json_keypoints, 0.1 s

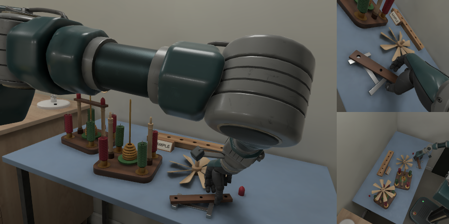R 470 -318 831, -1 0 -100, 70 72 -1, 42, tips 15 18 125, 23 75 125, 6 75 125, -10 40 66, -22 39 59. Base. Camera -104 -580 1248, 76 59 -28, 62 -78 6
{"arm": {"points": [471.2, -317.1, 951.1, 448.2, -340.0, 831.4, 491.7, -295.3, 830.8], "thumb": [14.5, 17.9, 124.6], "index": [23.4, 75.5, 125.3], "middle": [6.2, 75.0, 125.0], "ring": [-9.6, 39.9, 66.2], "little": [-21.5, 38.9, 59.5]}, "base": [0.0, 0.0, 0.000]}

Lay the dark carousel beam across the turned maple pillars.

{"arm": {"points": [471.2, -317.5, 946.2, 448.3, -340.3, 826.5, 491.7, -295.7, 825.9], "thumb": [14.6, 17.7, 124.3], "index": [23.2, 76.0, 125.5], "middle": [6.2, 75.6, 125.0], "little": [-21.4, 39.0, 59.6]}, "base": [0.1, 0.0, 0.000]}
